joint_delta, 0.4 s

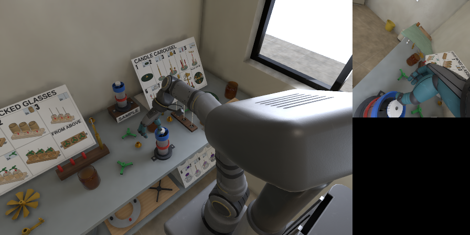R joints -13 7 -25 102 41 77 -101, 430 42 161, -1 -1 -100, 21 98 -1, 38, tips 22 12 104, 18 64 105, 3 63 105. Torso joints 455. Base. Camera -67 330 816, 54 -46 -71, -64 -77 0

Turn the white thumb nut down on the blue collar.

R540501476488493545456516t489484499i500500500m500500500 B500500500
